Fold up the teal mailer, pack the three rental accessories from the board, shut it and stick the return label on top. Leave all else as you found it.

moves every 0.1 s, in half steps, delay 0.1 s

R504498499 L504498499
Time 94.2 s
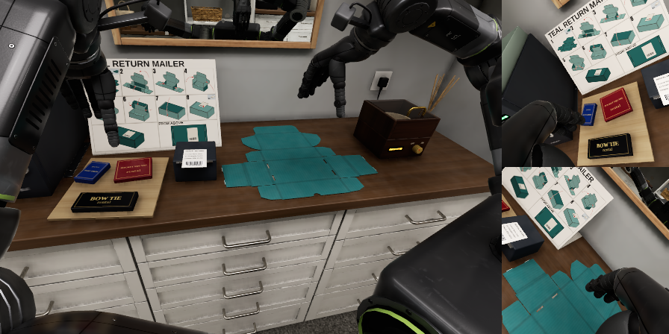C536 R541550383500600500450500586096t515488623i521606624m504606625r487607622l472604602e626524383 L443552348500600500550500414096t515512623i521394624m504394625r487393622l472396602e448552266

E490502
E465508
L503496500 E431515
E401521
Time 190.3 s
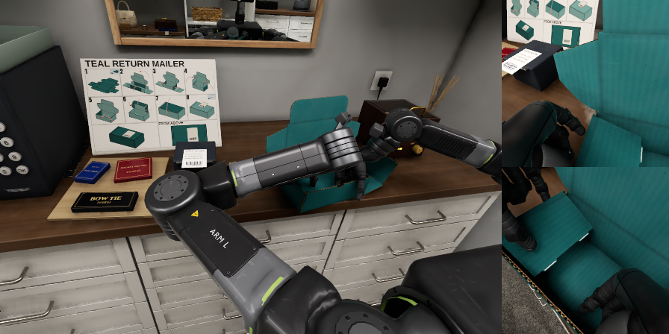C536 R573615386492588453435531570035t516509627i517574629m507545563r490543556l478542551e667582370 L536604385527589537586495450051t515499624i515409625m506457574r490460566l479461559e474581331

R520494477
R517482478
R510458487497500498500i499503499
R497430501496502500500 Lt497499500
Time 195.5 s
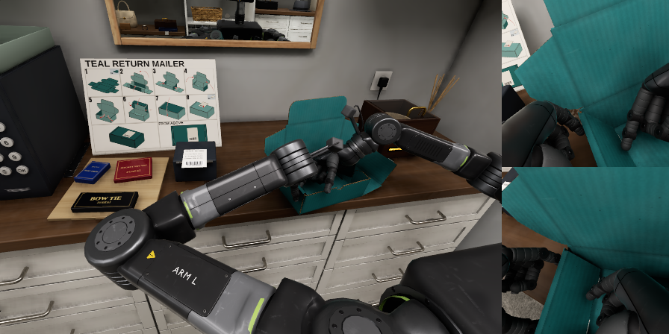C536 R547608380450556434457550575061t515493625i515596626m507544575r490541566l478539559e657587373 L530608381528594522537510408051t515498624i515409625m506457574r490460566l479461559e458586311

R478504490495504502500 L506498501
R478502490495504502500 Lt501500500
R476500486495504502500 L507498499i502500500
R473502483495502502500i503502500 L509498500
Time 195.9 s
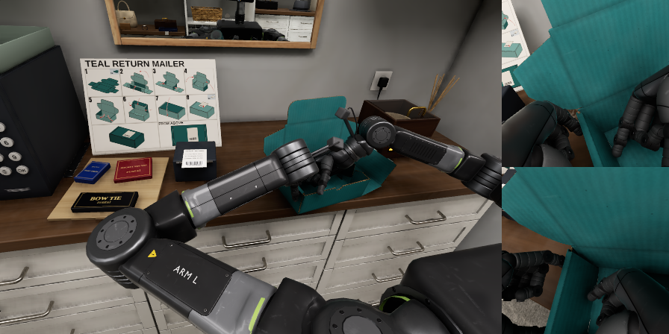C536 R543608380447554434460553575061t515493625i512595626m507544575r490541566l478539559e654588373 L530607381528594522538510408051t512498624i513408625m506457574r490460566l479461559e459586312

R475506484 Lt505501500
R483512486i505502501 Li505501501
R490516490i506502501 Lt506501500
R493514492 Lt506501500i505501501
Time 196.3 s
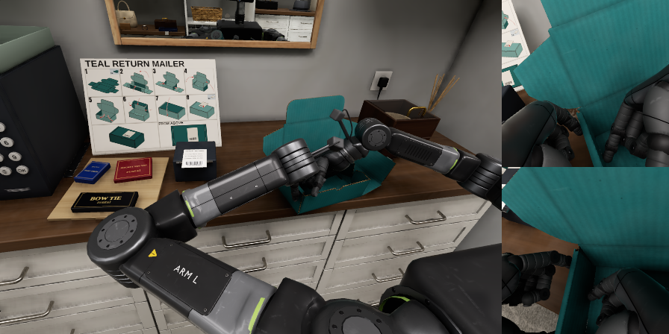C536 R540610378446553435461554575062t515493625i513597626m507544575r490541566l478539559e651589373 L530607381528594522538510408051t513498624i514408625m506457574r490460566l479461559e459586312

R495510493 L510498499t506501500
R496508491497496501500i505502500
Rt498501500i505503499 Lt507501501
Rt498502500 Li505502501
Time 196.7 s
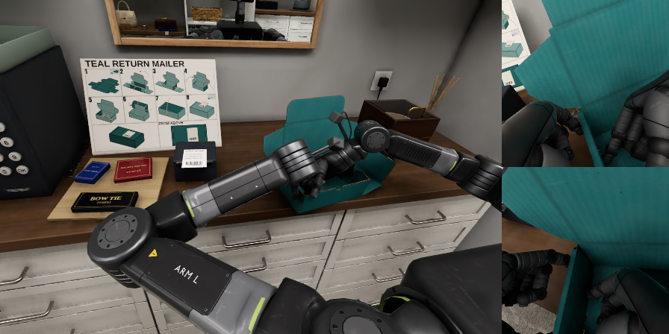C536 R540611378446553435462554575064t517491624i515597626m507544575r490541566l478539559e651589373 L530608381527594522538510408051t513498624i514408625m506457574r490460566l479461559e459586312

Rt497503500i504504499
R493500492498498503500i505506499 L509498500501506498500i504502501
R492496493498506503500i505507499 L504498505501514498500t503497500i502505500
R489492496498514503500t497504501i505507498 L501498510501524498500t501491500i501510500m500500497r500500498l500500498
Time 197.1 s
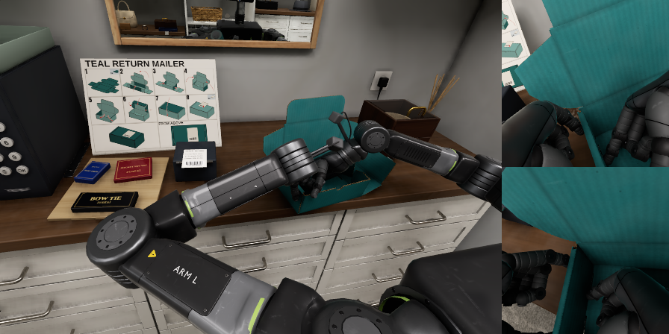C536 R540611378444552436464554576064t515492624i515598626m507544575r490541566l478539559e651589373 L530608382528594521535510407051t515497625i514407625m506457574r490460566l479461559e458586311

R487492499499522502500i505506498e502488501 L500498516501530498500t501484500i502518500r500500497
R489494503497522501500i505505499e501488503 L501498514501528498500i502516501m500500497r500500497l501500497
R494496506489512499500e495494502 L502498508501520498500t501495500i502508501m500500497r500500497
R501502507481500496500 L503500499t501504500i502500501m500500497r500500497l501499497
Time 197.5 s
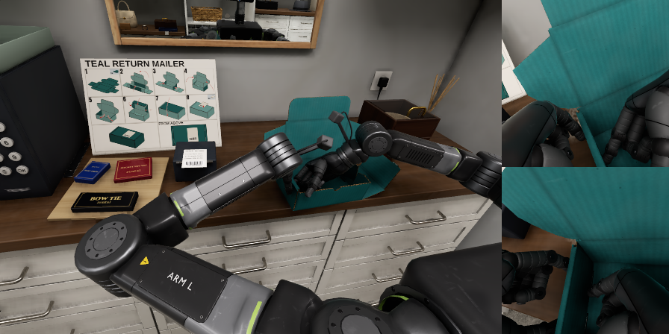C536 R538610379436552443475556579063t513494624i516601625m507544575r490541566l478539559e652587374 L529607385531593517522510403033t514484625i513417626m506456571r490460563l479461557e457586308

R503502511475494495500t501500500i503503499 Lt501508500i503497500m500500497r500500497
R502504508478494494500t501499500 L498496495500502496500t500508500i502497500m500500497r500499498
R503504504486494497500t502499500i502502499 L491482495503504483500t500506500i502496500m500500499l500499499
R502504497494496499500t501499500i499504499 L487468495502504471500t500506500i502495500m500500504r500499503l500500503
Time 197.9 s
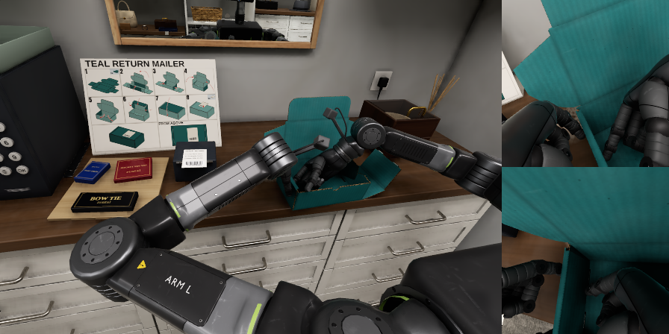C536 R538610382439546435476567570063t514494624i520600626m507544575r490541566l478539559e649588374 L528607384534593516520510402042t515492625i514414626m506456567r491460560l479460554e456586306

Rt501499500i497505498 L489462496497502464500t500505500i501494500m500500506r500501504l500501503
Ri495505498 L495468497494502462500t500504499m500500506
Ri495505498 L500474500491500463500i500499500r499500502l500500502e489498475
Ri495505498 L504478500494500462500r499500502l500500502
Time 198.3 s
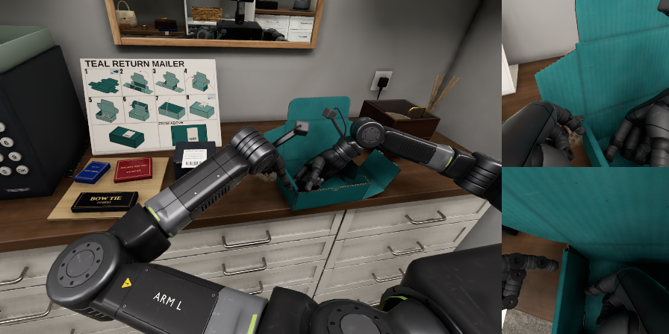C536 R538610381439545435475567570064t515492624i520600626m507544575r490541566l478539559e649588374 L527601384555582514520503402051t515498625i515408626m506457573r491460564l479461557e453586299

R502504497i495505498 L511486501500500463500r500500502
Ri494504497 L515496502505500464500
L518504501507500463500l500500501
Ri495504498 L520504502507500463500
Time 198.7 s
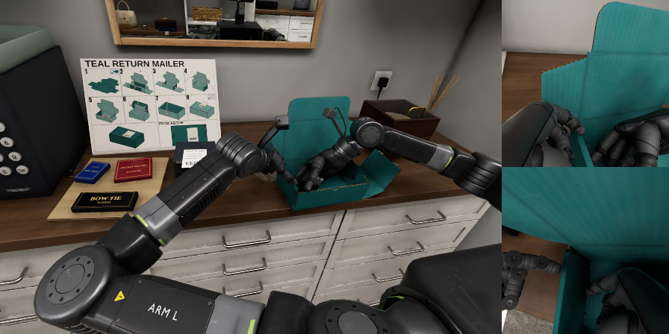C536 R538610382439545435474567570065t515492624i518601625m507544575r490541566l478539559e649588374 L530598384573567513520498402051t515498624i515408626m506457574r490460566l479461559e451588295

Ri494504498 L521506503508500461500
Ri494504498 L519506504507498467500
L511516501505498480500
Ri493504498 L507520499
